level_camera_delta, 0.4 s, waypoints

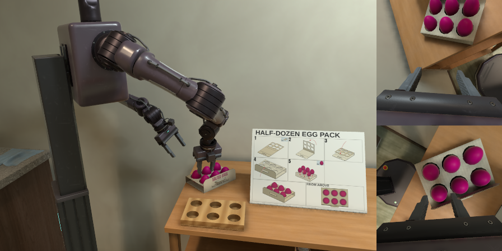R 48 585 1193, -9 96 27, 94 -1 35, 47. L -75 558 1370, 53 85 0, -60 37 -71, 74. Base. Camera 677, -1 31 95, 100 5 0

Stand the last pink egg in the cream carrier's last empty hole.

R500481500500500500500 L500500500 B500500500
